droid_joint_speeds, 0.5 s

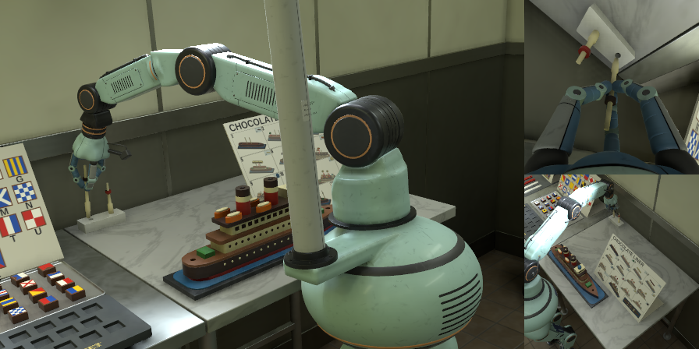R joints -18 62 41 -2 51 -87, 733 245 946, 33 11 -94, -27 96 2, 2, tips 0 -8 146, 8 5 146, -9 5 146. Torso joints 304. Base. Camera -773 849 1430, 75 -59 -30, -63 -77 -6

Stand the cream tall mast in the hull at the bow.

[0.05, -0.68, 1.04, -0.01, -0.28, 0.44, 0.98, 0.000, 0.000, 0.000, 0.000, 0.000, 0.000, 0.000, 0.000, 0.000, 0.000, 0.000, 0.000, 0.000]
